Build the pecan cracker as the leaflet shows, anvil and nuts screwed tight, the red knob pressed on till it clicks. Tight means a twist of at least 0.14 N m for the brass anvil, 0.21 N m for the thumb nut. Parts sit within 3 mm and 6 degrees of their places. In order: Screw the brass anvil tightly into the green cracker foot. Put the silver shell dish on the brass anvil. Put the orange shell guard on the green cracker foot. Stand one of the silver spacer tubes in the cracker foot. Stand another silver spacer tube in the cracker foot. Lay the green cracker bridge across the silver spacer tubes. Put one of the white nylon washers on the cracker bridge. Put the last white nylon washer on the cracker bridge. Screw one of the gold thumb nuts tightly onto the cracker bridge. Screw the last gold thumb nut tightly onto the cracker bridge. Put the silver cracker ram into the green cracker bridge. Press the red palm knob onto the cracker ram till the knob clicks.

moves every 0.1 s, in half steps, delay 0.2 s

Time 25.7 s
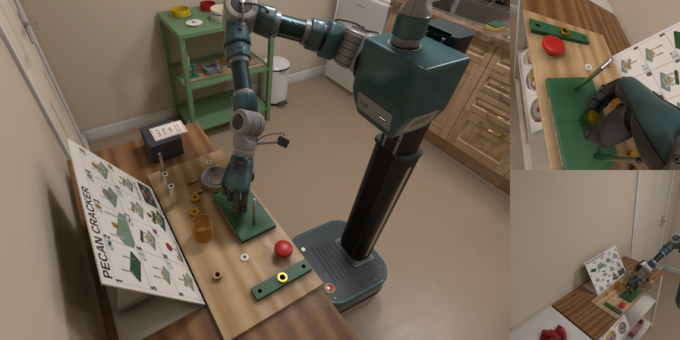C545 R497672390500600500478500403026t515526624i524567625m506566626r490540566l479539560e492577481

R502500498500502500500i500496500m500499499e498514510
Rt500504500i500495500m500500499e498518510
R504500501500508500500t500499500i500495500
R504500501502540500500t500501500i500499500m500498500
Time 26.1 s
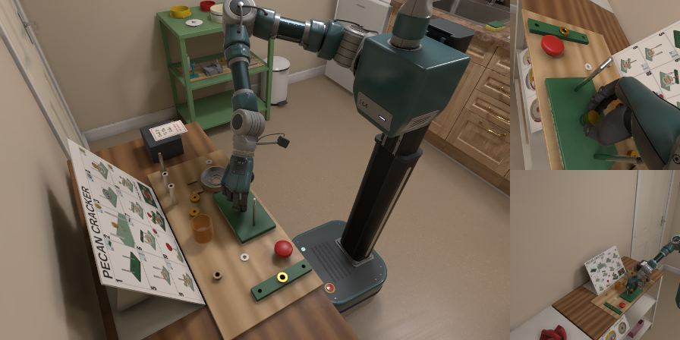C545 R497672389500600500477500403020t515529624i524563625m506564625r490540566l479539560e492579482

R504500499502576500500t500505499i499498499m500496499r500501499l500500499
R502500500500598500500t501509497i499497498m500494498r500500497l500500497
R502500498498606500500t501509497i499496498l501500497
R502498498498608500500t501509497i499495498m500493497r500500497e497520414
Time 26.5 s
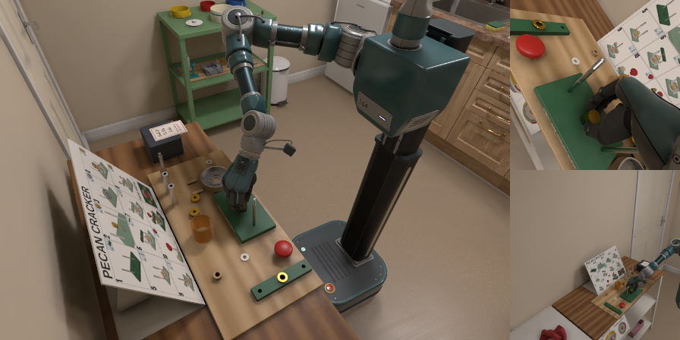C545 R497672389501600500437501423018t515531624i524563625m506565626r490540565l479539558e490590482

R502498498500608500500t500508498r500500497l501501497
R502498500502608500500
R502498500502608500500r500500497l500500498
R504498503502608500500r500500497l500500498e515528417
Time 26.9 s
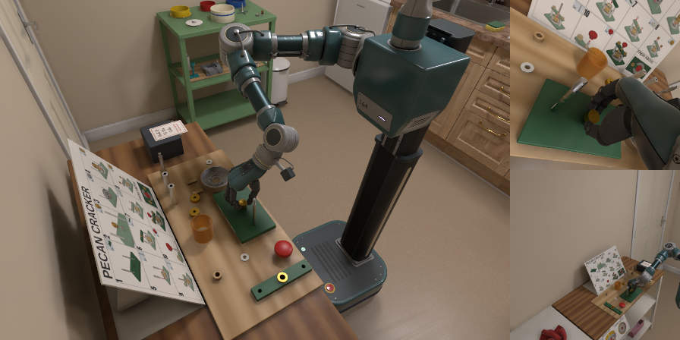C545 R497672389501600499402501480017t516531624i524562625m506564625r490540561l479540555e490593469

R504500503500608500500e519508420
R504500503500606500500
R506498503502606498500m499495499r499501498l500501498e520474433
R506500503500608498500
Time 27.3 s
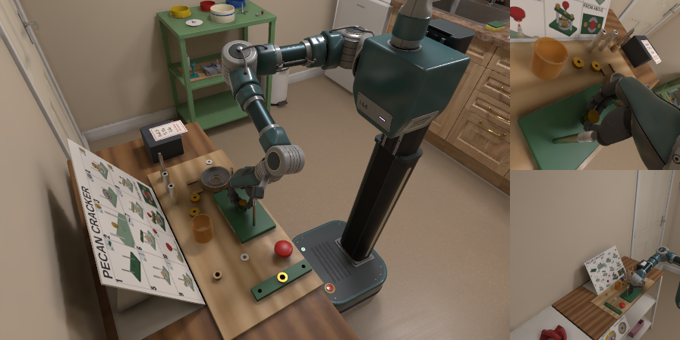C545 R496672389500600499416500554017t516531624i524562625m507564625r491540558l479540553e493598452

R504498503500608500500e516478454
R506500503500608498500t498509497m500496498r500502499l500501499
R506500503500608498500e508496481
R504500503498606498500
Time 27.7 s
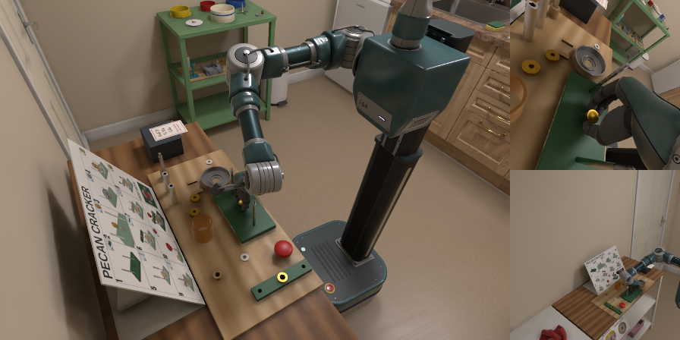C545 R496671389499600500478500597017t517530624i524562625m506562625r490541557l478541551e497596441

R502498502498606500500t498511497m501500500r500501500
R501500504498608500500
R503500505498608500500
R501500504498608500500t503511497e479514557
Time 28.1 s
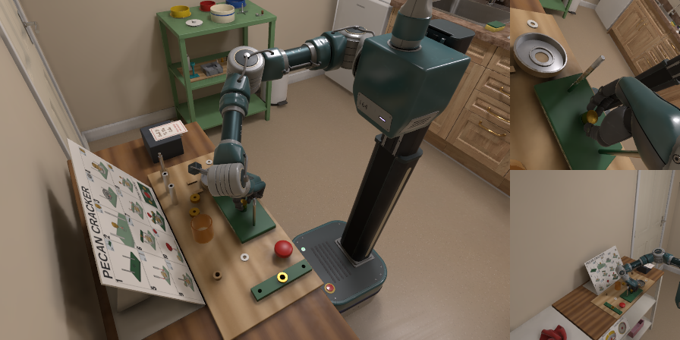C545 R496672389500600500552500586017t513529624i524562625m506561624r490542556l478542551e497597440

R501500504498608500500i499497500m499499500
R501500504498608500500t506512497i499498500
R501500504496610499500
R501500504496610499500t507512497
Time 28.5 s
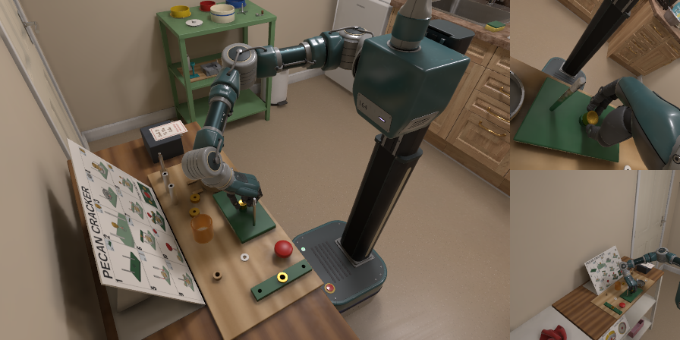C545 R497672389499600501597500525018t511529624i523561625m506561624r490543556l478542551e493600452

R504500503498608500500t507513497i500497499
R502498502498608500500
R502498502498608502500
R504498503498596502500m500497499
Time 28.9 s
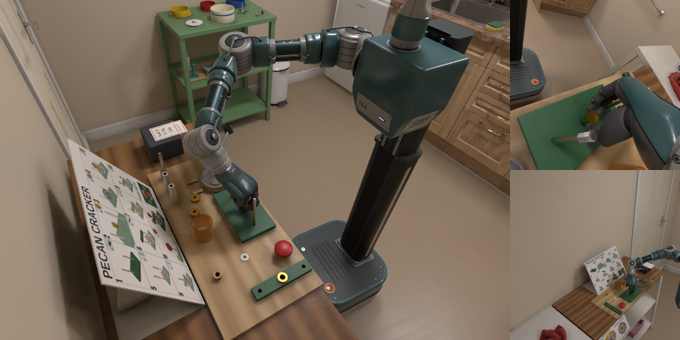C545 R496672389500600501587500450017t512530624i523562625m506562625r490543556l478542551e490600472

R504498501498582502500t506510497i499495498m500495498
R504500499498572502500
R506498499496548501500
R506498499496520501500
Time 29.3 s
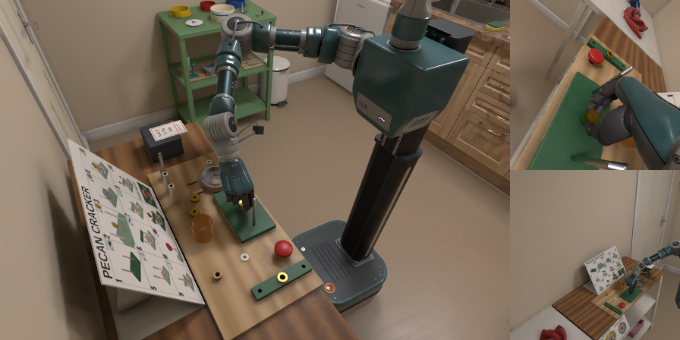C545 R496672389500600501537501407017t514532624i524563625m506564625r490543556l478542551e491592485

hold
hold
Rt503508498i499495499m500497499
R506498499500496502500t501503500i500498500m500499500
R506498501500488502500t500499500i500501500m500501500
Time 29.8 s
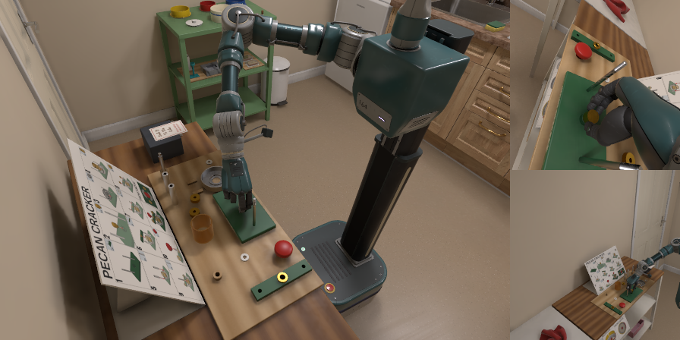C545 R496672389501600500522500403017t515531624i524563625m506563625r490543556l478542551e491586485

R504498501500474502500t500499500m500501500e498542512
R502500500502444502500t500499500i500502500m500502500
R502500500502418502500t501498500i500503500m500502500
R502500498500398500500t500496500i500505500m500505500
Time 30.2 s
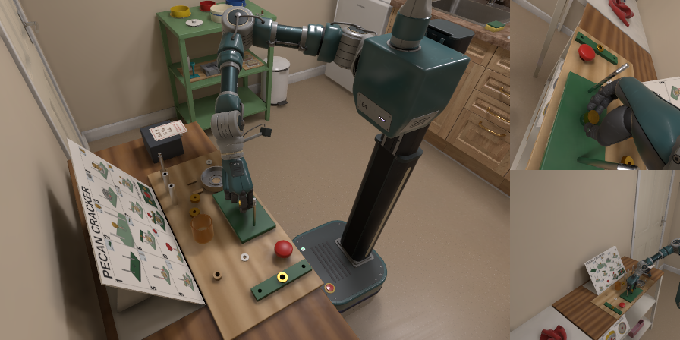C545 R497672389500600500531500405020t514529624i524564625m506565625r490543556l478542551e491589486

R504500499500390500500t500495500m500505500r500498503l500499501
R504500499500388500500t500496500i500503500r500498506l500498505
R502500500502388500500i500502500r500499504l500499504
R502500500502388502500r500500503l501499506
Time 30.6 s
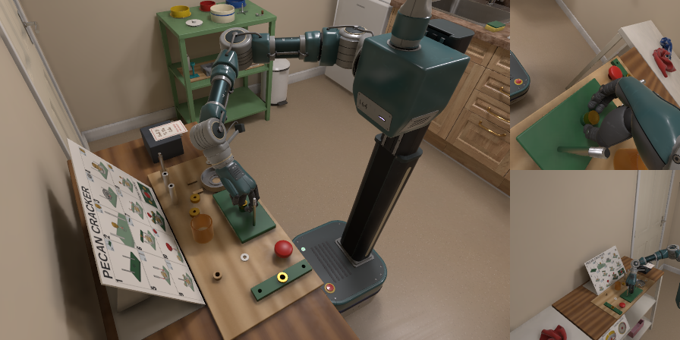C545 R497672389500600500584500445028t514526624i524569625m506569625r490542557l478541551e490601476

R502498498502386502500r500500502
R502498500503386505500l501499504
R500500500503388505500r500500502l500500502
R500500500501388504500r500500502
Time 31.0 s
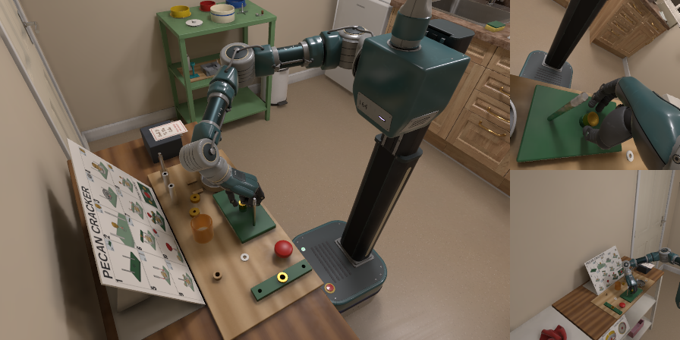C545 R497672389501600499595499532032t515524624i524570625m506571626r490541562l479539558e493602451

R500498500501386504500r500500502
R500498500501386504500r500500502
R500498498501388504500
R500500498501388504500
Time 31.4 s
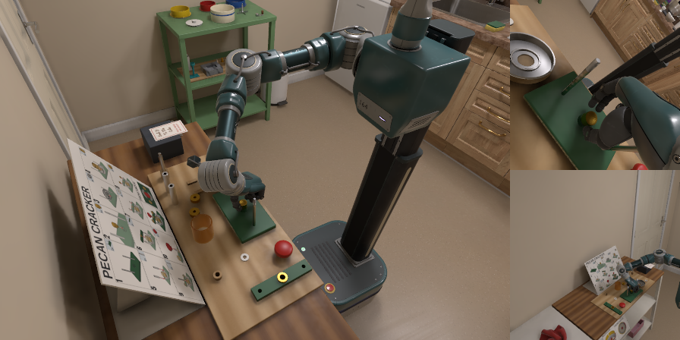C545 R497672389501600499542501591032t515524624i524570625m506571626r490541565l478539559e497599441

R500498498501386504500e503456494
R500498498501388504500
R502498498502388502500
R502498500502388502500e487470538
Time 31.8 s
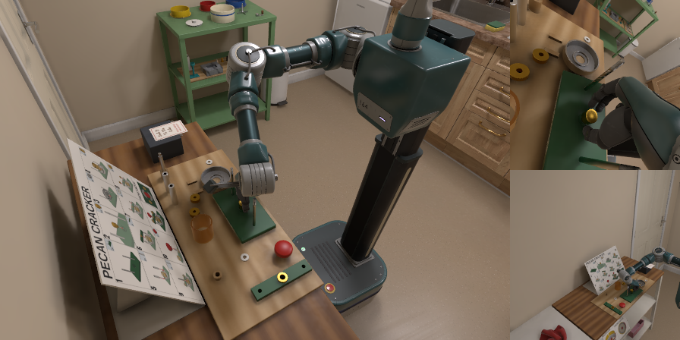C545 R497672389501600500473501596032t515524624i524570625m506571626r490541566l479539559e497593440

R502498500500388502500
R502498500500390502500
R502498498500390502500
R502498498502388500500
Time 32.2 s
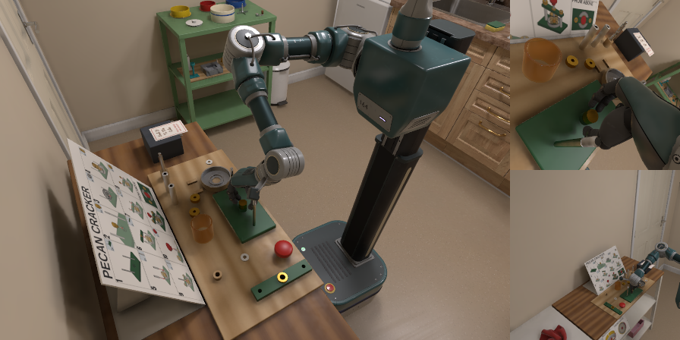C545 R496672389500600500411500546032t515524624i524570625m506571626r490541566l479539559e495585446

R502498500502388500500
R502498500500388502500
R504500501500390500500e491514608
R502500502500392500500e494518601
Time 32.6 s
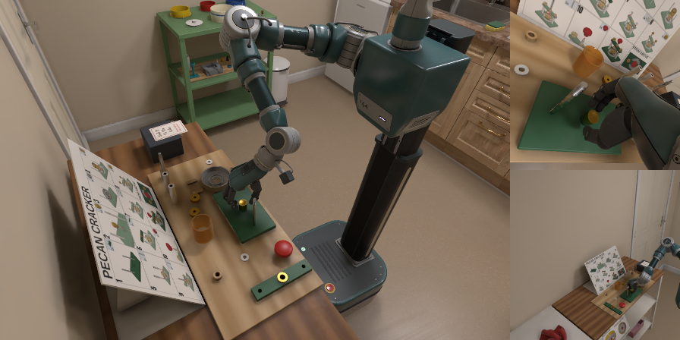C545 R497672389500600501405500468032t515524624i524570625m506571626r490541566l479539559e493579462

R498500502500396500500
R498498500498420500500e508468522
R501500496498450500500e507478507
R498500498498476500500
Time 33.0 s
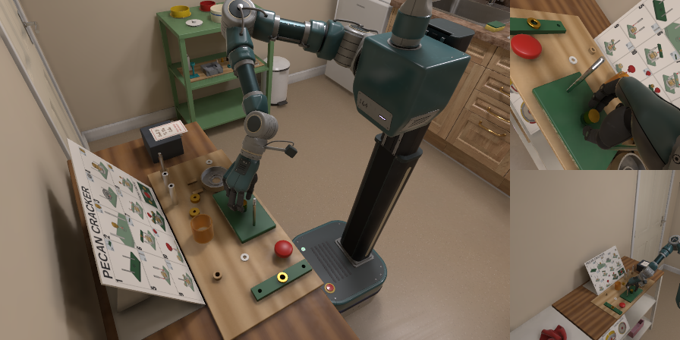C545 R497672390500600501456501410032t515524624i524570625m506571626r490541566l479539559e492578479

hold
hold
hold
Rt500504501i500496501m501495500e497510506
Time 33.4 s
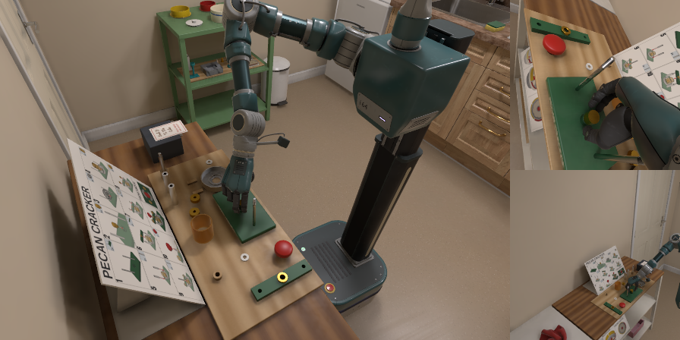C545 R497672389500600500478500402032t515524624i524570625m506571626r490541566l479539559e493574479

R502500498500502500500
Rt500504500i500495500m500495500e497518508
Rt500506500i500493500m500494500
R504500501500502500500i500493500m500494500e498516512
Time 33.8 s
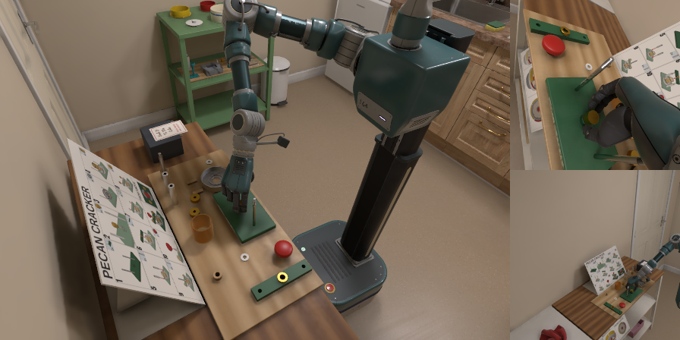C545 R497672389500600500478500403027t515526625i524568626m507567626r490541566l479539559e492576480

Rt500505500i500494500m500497500e498518512
R504500501t501503499i500497499m500498499
R504500501500508500500t501507498i499496498m500495498r500500499l500500499e497520514
R504502501502540500500t502511497i499494498m499493497r500500497l501500497
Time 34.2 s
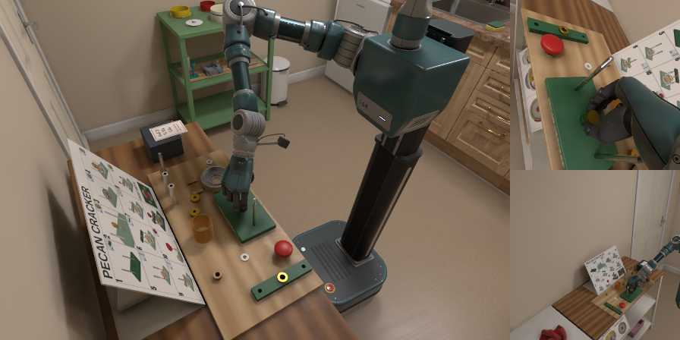C545 R497672389500600500477500403019t514530625i524562626m507564626r490541566l479539559e492579482

R504502501500574500500t502512497i499493498
R502500500498598500500t502511497m499492497r500500497
R502500498498606500500r500500497l500500498e492540442
R502500498500608500500i498492497l500500498e495516414
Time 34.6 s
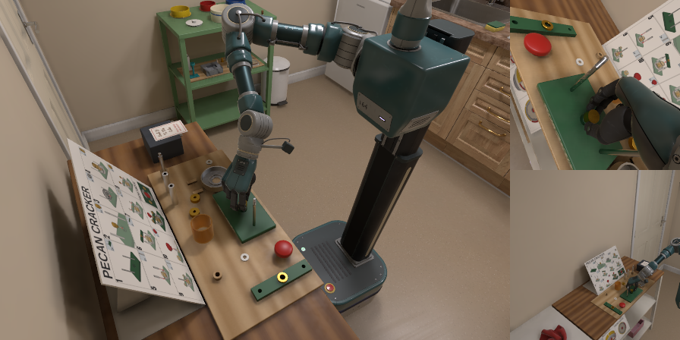C545 R497672389500600500452500412017t514531624i525562626m506564626r490541563l479539557e491587484

R502500498500608500500m500493497r500500497l500500498
R502500498500610500500t501509498i498494498m500495498r500500497l501501498
R504500501500608500500t501510497i498494498m500495498l500501498
R504500501502608500500t501511497r500501498l500501498e516526413
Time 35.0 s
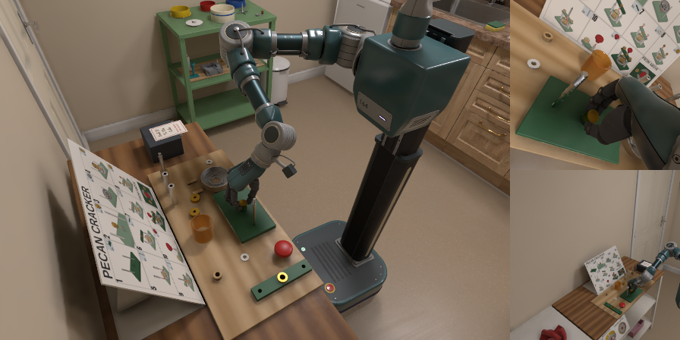C545 R496672389501600499405500470016t515531624i525562625m506563626r490540560l479539555e490594469

R504500501502608498500t501510497r499501498l500501498e519506416
R504500501502608498500e520482426
R504500503500606500500t501511497i498493498r499501499l500501499e520474435
R504500503500606500500t500511497e518482446
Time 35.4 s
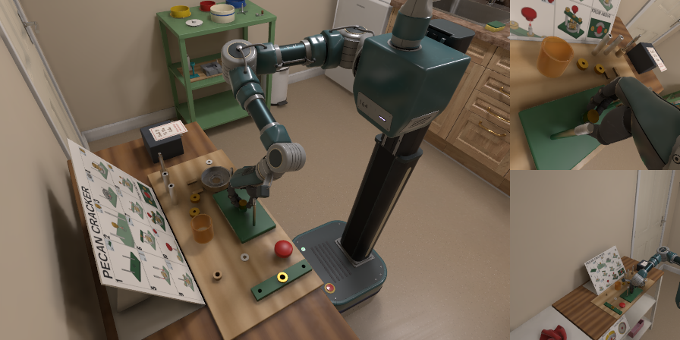C545 R496672389500600499411500546017t515531624i524562626m506563625r490541557l479541552e493598452

R504500503500608498500r500502499e515494460
R504500503500608498500
R504500503500608498500
R505500505498606498500
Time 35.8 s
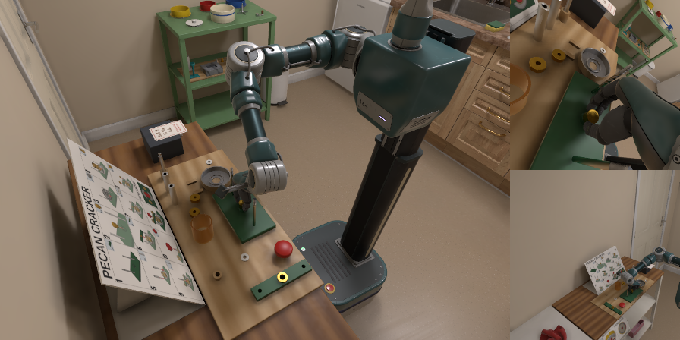C545 R496672389500600500469500595017t516530624i524562625m506562625r490542556l478542551e497595440

R505500505498606500500
R506500503498608500500
R504500503498608500500e484520542
R504500503498608498500
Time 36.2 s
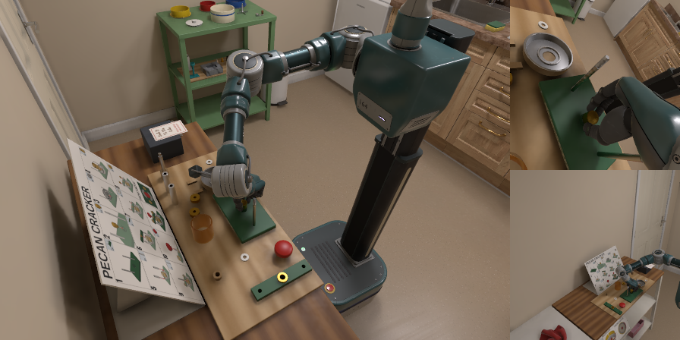C545 R496672389499600500544500590017t515529625i523561625m506561625r490543556l478542551e497601441

R504500503498608500500t500513496i500496499m501498499
R504500503498608500500
R504500503498608500500
R504500503496608499500t504513497m500496499
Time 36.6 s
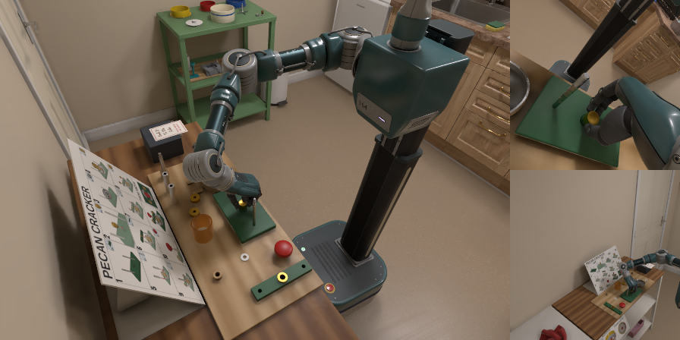C545 R496672389499600501597501524017t512529624i524560625m506562625r490543556l478542551e492604457

R502498502496608499500
R502498500498608502500t506514497
R502498500498608502500
R502498500496598501500t506512497m499494497
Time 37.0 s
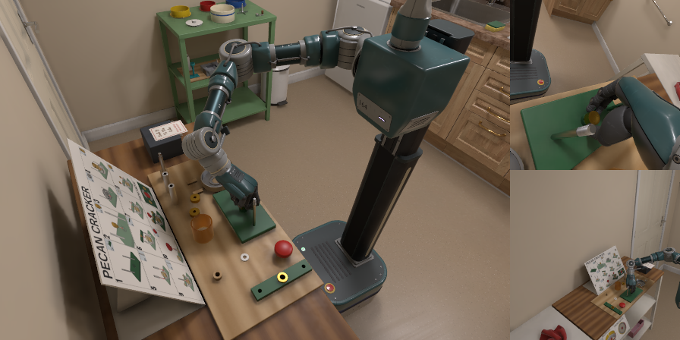C545 R497672389500600501586500449017t511530624i524560625m507563626r490543556l478542551e490604477

R502498500496588501500e502442545
R504498499498574502500i498494498m500493497e502408511
R504496499498544502500
hold
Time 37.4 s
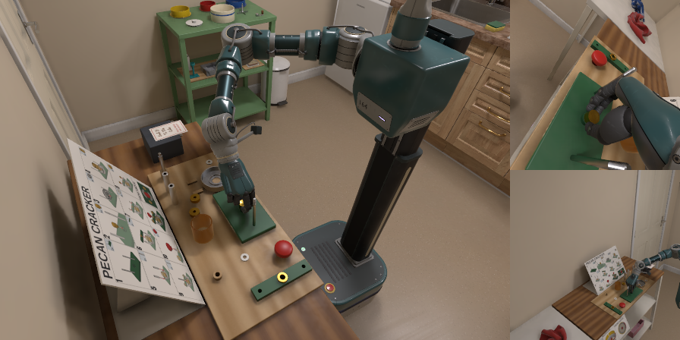C545 R497672389500600501541501409016t514531624i524562626m506564625r490543556l478542551e491597487

R502498500498502502500t503509497i499494498m500494498
Rt503508498i499495499
Rm500495498
Rt502505499i499496499m500496499
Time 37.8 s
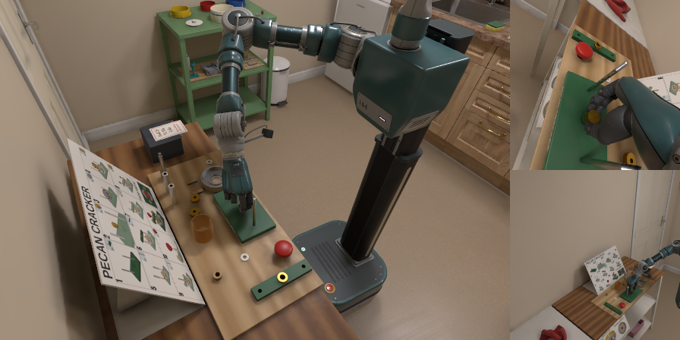C545 R497672389500600500523500403017t515531624i524562626m507564625r490543556l478542551e491588486

Rt500502500i500499500m500499500
R504498501500496500500t500499500i500501500m500501500
R504498501500488500500i500501500m500501500
R502500500500472500500t500498499i500502499m500502499
R502500500502446502500t500497499i500502499m500502499
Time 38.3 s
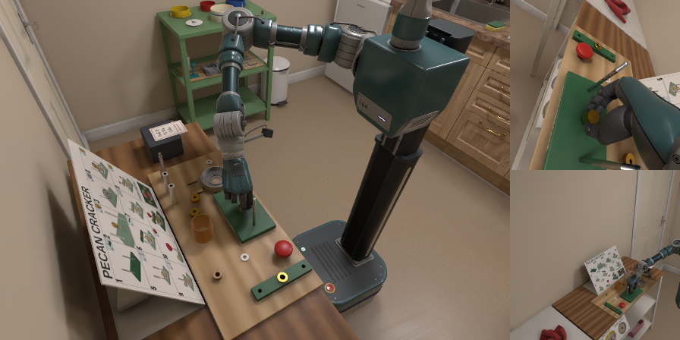C545 R497672390500600500526500404020t515530624i524564626m507565626r490543556l478542551e491590487

R502500500502420502500t500494500i500507499m500506499r500499502l500499501
R504500499502402500500i499507500m500506500r500497503l501498503
R504500499500392500500i499505500m500504500r500497505l501498505
R505500497500388500500i500501500m499500500r500499506l500500504
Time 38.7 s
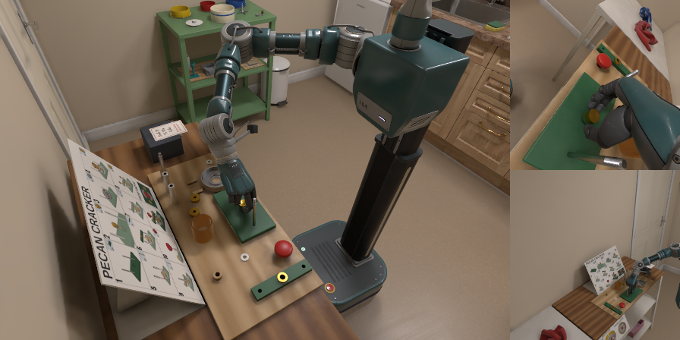C545 R496672390499600500563501423029t515526624i524568625m507570625r490542557l478541552e490597484

R505500497502386500500i500499500m500499500l500499503
R504498499502386500500r500499503l500500502
R502498498502386502500r500500502l500500502
R502500500502388502500r500500502l500500502
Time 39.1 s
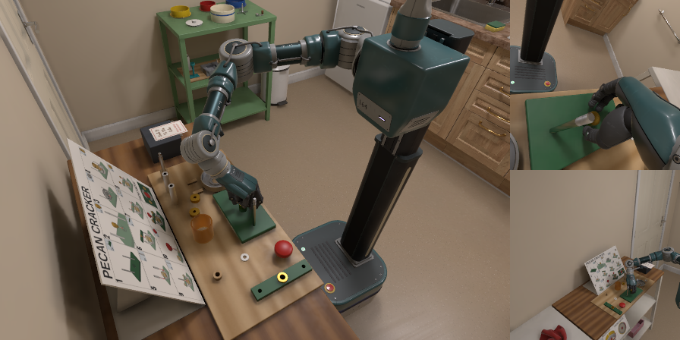C545 R497672390500600499600499492033t515523624i524571625m506571625r490541563l478540557e491603466

R502500498503388505500
R502498498503388505500r500500501
R500498498501386504500r500500501l501500501
R500500498501386504500
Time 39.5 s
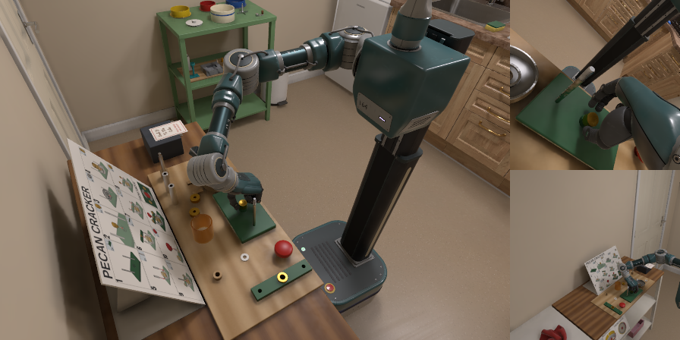C545 R497672390501600499575500566033t515523624i524571625m507571625r490540565l478539559e494603448

R500498498501386504500
R500498498501388504500
R500498498501388504500e500460500
R502500498502388502500
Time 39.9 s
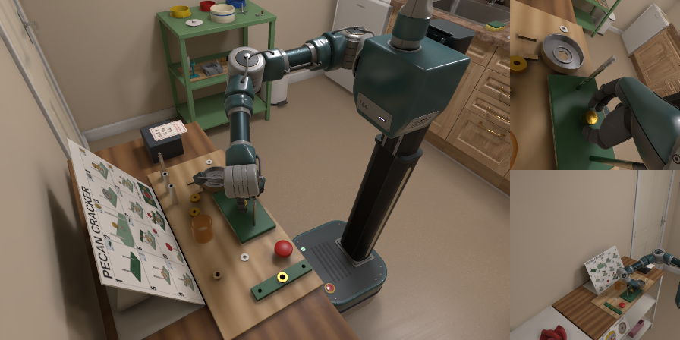C545 R496672389501600500503500600033t515523624i524571625m507571625r490540566l479539560e497598440

R502498498500388502500
R504500499500388502500e487472540
R502496500500388502500
R502498500502388502500
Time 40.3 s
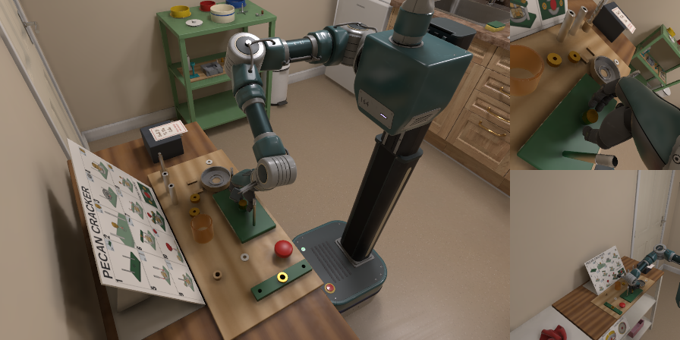C545 R496672389500600499430500571033t515523624i524571625m507571625r490540566l479539560e496590442

R502496498502390502500
R504500499502390502500
R502500500500388500500
R502500500500388500500
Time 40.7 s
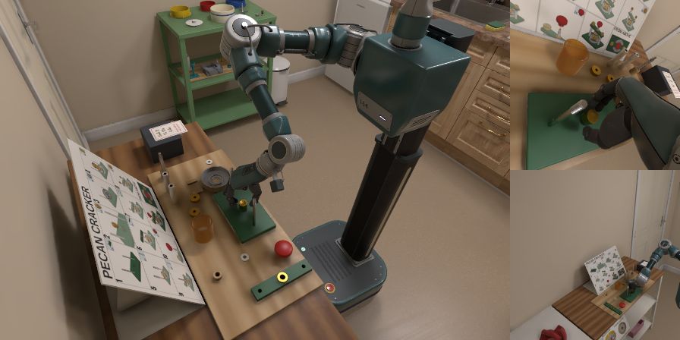C545 R497672389500600500400500498033t515523624i524571625m507571625r490540566l479539560e493583453

R502498500500390500500e493508606
R502498500500392500500e496514599
R500500502500396500500
R498498500498420502500e508468522
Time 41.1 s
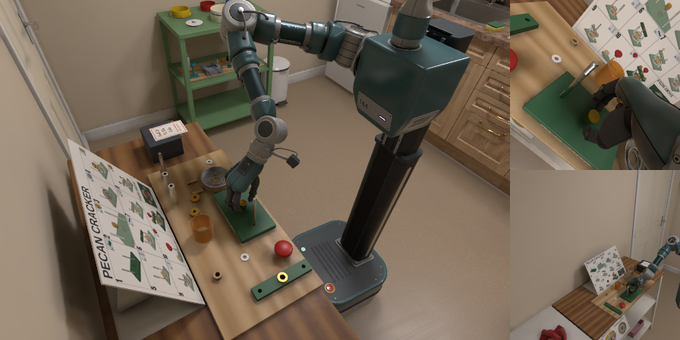C545 R497672389500600501432501427033t515523624i524571625m507571625r490540566l479539560e491579472

R499500496498450500500e505478505
R500500498498476500500
hold
hold
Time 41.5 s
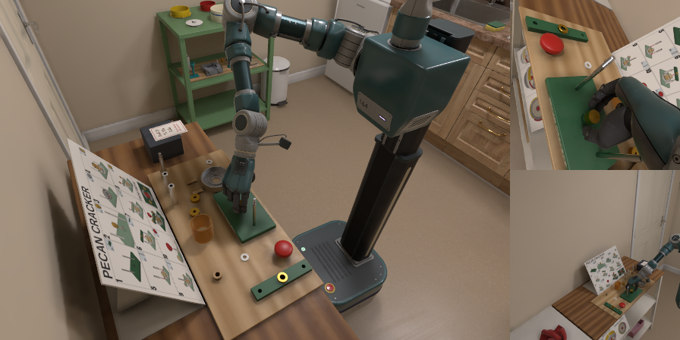C545 R497672389500600500477500403033t515523624i524571625m507571625r490540566l479539560e492575480

hold
Rt500502500i500498500m500498500
Rt500504500i500495500m500495500e499510504
R502500498500502500500t500504500e498514510
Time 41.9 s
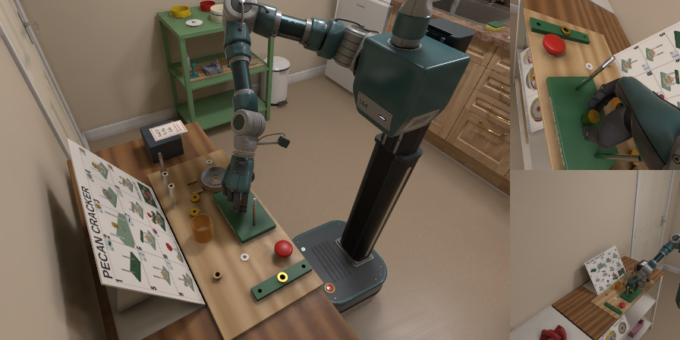C545 R497672390500600499478499402033t515523624i524570625m507571625r490540566l479539560e492575480

Rt500504500i500495500m500495500e498514510
Rt500504500i500495500m500495500e497516506
R502500498502502500500i500495500m500495500e497516508
Rt500504500i500495500m499500500e498516512
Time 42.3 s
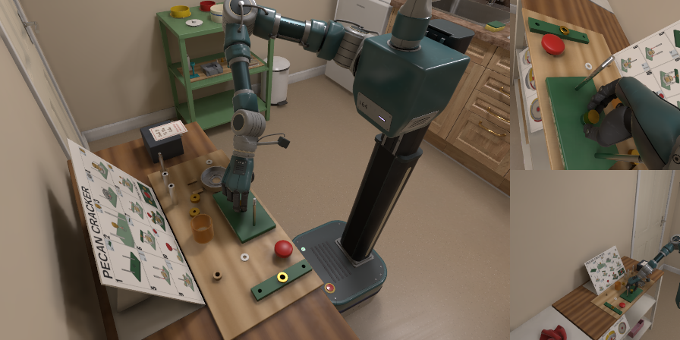C545 R497672390500600499477499403022t515528624i524565625m507566625r490540566l479539560e492578482

R504502501500508500500t500501499i500499499m500498499
R504502503500540500500t501505499i499498499m500496499r500500499l500500499
R502500500500574498500t501509497i499495498m500494497r500500497l500500497
R502500500498594500500t501510497i499494498m499493497
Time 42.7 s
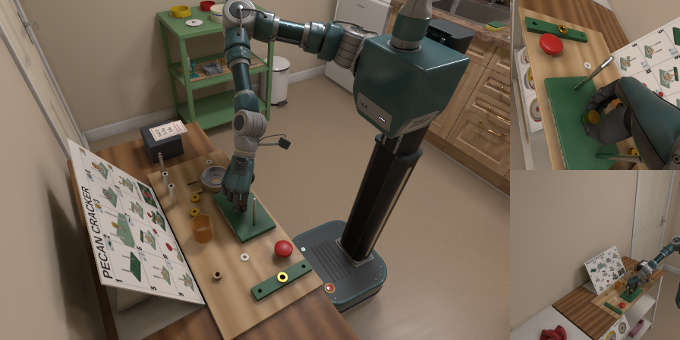C545 R497672389500600500472500404019t515530624i524563626m506565626r490540566l479539560e492581483

R502500498500600500500t501508498i499493498r500500497e492538446
R502500498500600500500r500500497l501501498e496520420
R502500498500598500500m500493498l501501498
R504498501500598500500r500500497l501501498
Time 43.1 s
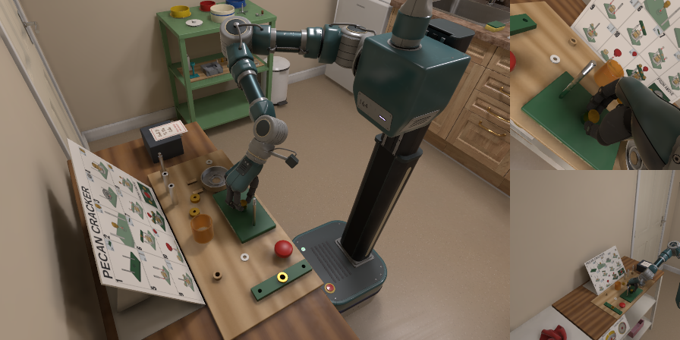C545 R497672389501600500419501442017t516532624i524563625m506564625r490540563l479540557e490592479

R504500503500598500500m500494498r500500497l500500498
R504500503502598500500e513526419
R504500503502592498500t499509497r500501497l500500498e516506422
R506500501502560500500
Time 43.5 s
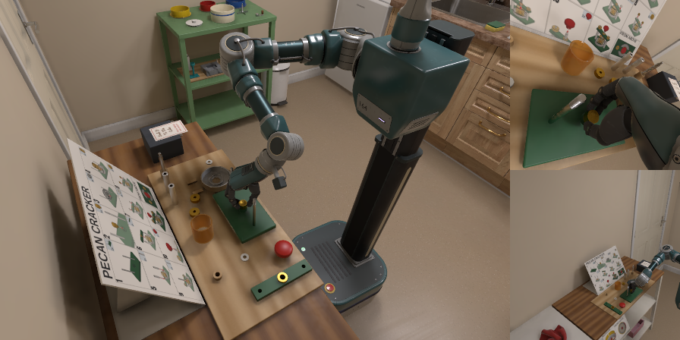C545 R496672389500600499400500508017t516531624i524562625m506563625r490540559l479540554e491597462

hold
Rm500495498r500501499l500501499
hold
Rt498511497i498493498m500494498r499501499
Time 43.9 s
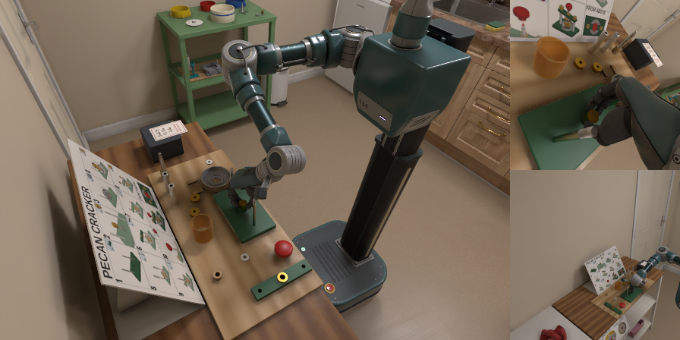C545 R496672389499600500410499543017t516531624i524562625m506563625r490541557l479541552e493598452

Rt499519494i498489496m500490496r499501500
R504500503500504498500t499521493i498488496m499489496r499501499e501488494
R504500503500524498500i498487496e504478476
R504500503500548498500
R504500503500560498500t499521492m500489495e509508471
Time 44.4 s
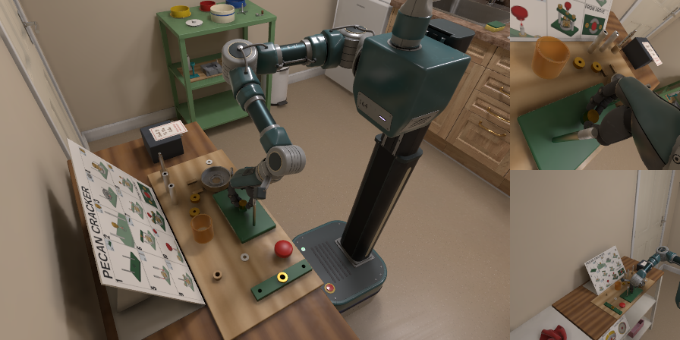C545 R496672389500600500411500546016t516532624i525562625m506563625r490542556l478542551e493597451

R506500503500564498500e510498465
R506500503500564500500e513484464
R506500503500560500500
R506500503500538498500e505494485
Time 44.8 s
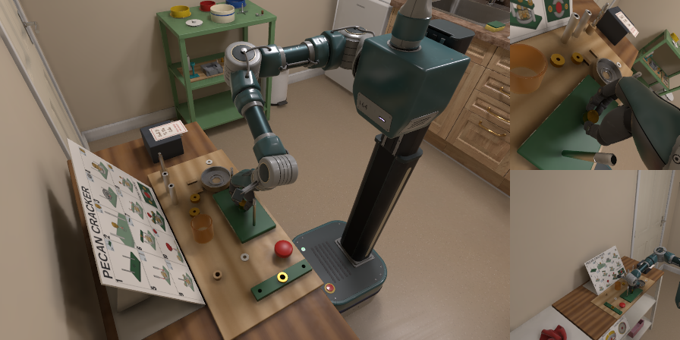C545 R496672389499600500438500579015t516532624i525561625m507562625r489542556l478542551e495596445

hold
hold
hold
R506500503500524498500
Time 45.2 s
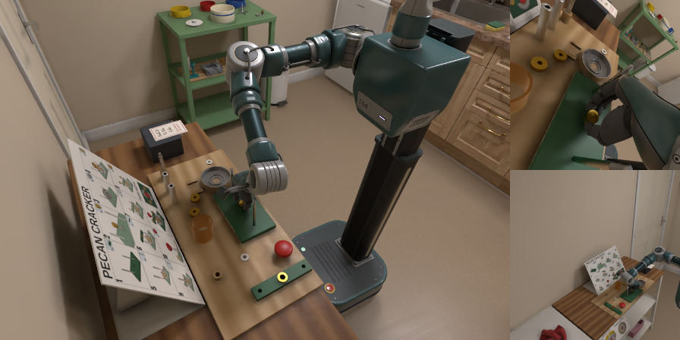C545 R496672389499600500458500591015t514531624i525561625m507562625r489542556l478542551e497594441

R506500503498544498500
R506500503500534498500t503522492m499490496l500500499e503500492
hold
R508500503500502500500
